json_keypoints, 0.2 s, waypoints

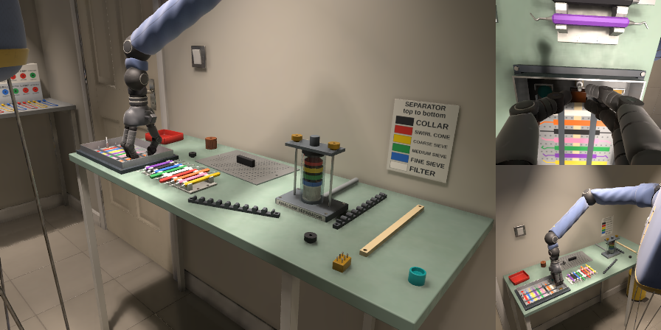R 721 -128 878, -1 0 -100, -79 61 1, 22, tips 0 -23 176, 15 21 178, -15 21 178. Base. Camera -481 -652 1267, 94 12 -32, 13 -99 0
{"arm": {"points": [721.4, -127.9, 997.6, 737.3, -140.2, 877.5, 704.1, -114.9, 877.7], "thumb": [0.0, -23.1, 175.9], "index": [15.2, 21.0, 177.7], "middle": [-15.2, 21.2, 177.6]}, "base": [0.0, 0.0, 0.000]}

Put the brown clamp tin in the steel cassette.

{"arm": {"points": [721.7, -127.2, 995.5, 737.3, -139.4, 875.4, 704.5, -114.3, 875.6], "thumb": [0.0, -24.3, 176.1], "index": [15.2, 22.0, 177.7], "middle": [-15.2, 22.2, 177.6]}}
